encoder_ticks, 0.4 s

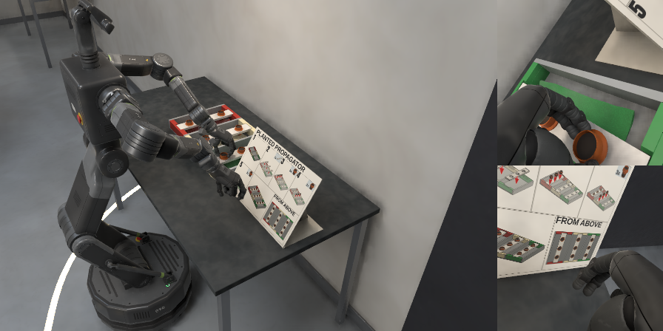R joints 37 105 -74 132 29 -57 104, 276 -492 161, 0 0 -100, 71 -71 1, 52, tips 15 14 124, 24 80 125, 6 81 125, -10 41 66, -21 39 60. L joints 79 0 -115 80 42 -46 76, 456 -135 71, 0 0 -100, -84 54 0, 30, tips 15 -22 124, 24 -67 125, 6 -68 125, -10 -43 56, -22 -42 51. Torso joints 393. Base. Camera -318 -1524 1157, 44 68 -59, 84 -54 1
2474,3246,1208,3547,2380,1403,3234,52,15,14,124,24,80,125,6,81,125,-10,41,66,-21,39,60,2946,2046,739,2958,2527,1520,2914,30,15,-22,124,24,-67,125,6,-68,125,-10,-43,56,-22,-42,51,393,0,0,2048

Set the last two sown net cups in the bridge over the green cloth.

2474,3246,1208,3547,2380,1402,3235,52,14,14,124,24,80,125,6,80,125,-10,41,65,-21,39,60,2936,2044,736,2948,2518,1525,2914,29,15,-21,124,24,-67,125,6,-68,125,-11,-42,57,-21,-42,51,393,0,0,2048
